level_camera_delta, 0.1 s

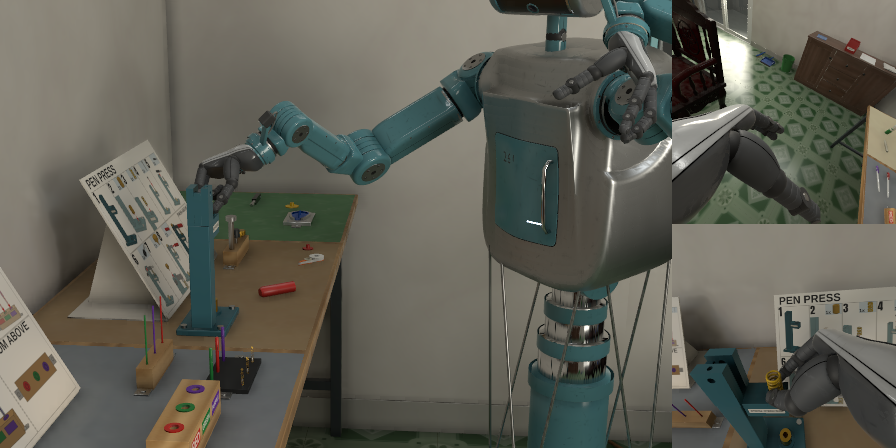R -232 412 1698, -23 71 -67, -93 5 37, 3, tips 15 30 124, 17 57 125, 6 38 75. L 356 187 1329, -71 62 -32, -61 -33 72, 96, tips 15 12 123, 21 -106 124, 4 -106 125. Base. Camera 628, 0 25 97, 100 0 0

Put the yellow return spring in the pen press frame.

R500502500500500500501t500499500i500501500m500500499 L500500500
